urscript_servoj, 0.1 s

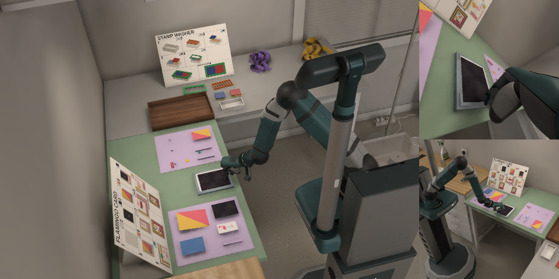R joints -43 44 122 -36 -10, 446 378 33, 24 9 -97, 61 76 22, 0, tips 21 44 80, 17 47 124, 6 44 75. Torso joints 670. Base. Camera -779 618 1360, 74 -11 -67, -22 -97 -9
servoj([-0.7573, 0.7703, 2.1298, -0.6344, -0.1681])
rq_move(255)
set_thumb([0.021, 0.044, 0.080])
set_index([0.017, 0.047, 0.124])
set_middle([0.006, 0.044, 0.075])
set_torso([0.670])
set_base([0.000, 0.000, 0.0000])

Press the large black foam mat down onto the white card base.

servoj([-0.7388, 0.7747, 2.1435, -0.6470, -0.1751])
set_thumb([0.021, 0.044, 0.081])
set_index([0.017, 0.048, 0.125])
set_middle([0.006, 0.043, 0.074])
set_base([0.000, 0.000, -0.0001])
